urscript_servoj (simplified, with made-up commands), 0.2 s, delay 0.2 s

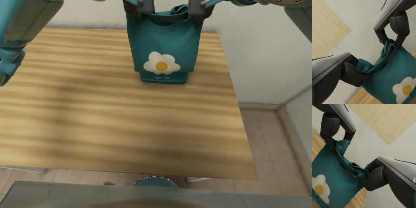R joints 89 27 -54 129 39 -105 63, 511 -72 1088, 36 7 -93, 91 18 36, 3, tips 16 39 124, 22 57 126, 3 56 126. L joints 87 24 -52 128 36 -107 61, 512 60 1091, 37 -7 -93, -91 19 -38, 2, tips 17 -41 123, 21 -58 126, 4 -58 125. Torso joints 230. Base. Camera 168 3 1268, 51 2 -86, 5 -100 0
right: servoj([1.5545, 0.4762, -0.9407, 2.2453, 0.6817, -1.8354, 1.1036])
right: rq_move(247)
right: set_thumb([0.016, 0.039, 0.124])
right: set_index([0.022, 0.057, 0.126])
right: set_middle([0.003, 0.056, 0.126])
left: servoj([1.5242, 0.4120, -0.9117, 2.2258, 0.6277, -1.8657, 1.0652])
left: rq_move(248)
left: set_thumb([0.017, -0.041, 0.123])
left: set_index([0.021, -0.058, 0.126])
left: set_middle([0.004, -0.058, 0.125])
set_torso([0.230])
set_base([0.000, 0.000, 0.0000])

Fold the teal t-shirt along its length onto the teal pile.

right: servoj([1.5233, 0.4913, -0.9541, 2.2783, 0.6662, -1.8350, 1.1204])
right: rq_move(254)
right: set_thumb([0.020, 0.076, 0.103])
right: set_index([0.019, 0.030, 0.112])
right: set_middle([0.004, 0.042, 0.118])
left: servoj([1.5407, 0.4455, -0.9786, 2.2534, 0.6465, -1.8383, 1.1341])
left: rq_move(255)
left: set_thumb([0.020, -0.075, 0.103])
left: set_index([0.019, -0.030, 0.112])
left: set_middle([0.005, -0.044, 0.118])
set_torso([0.229])
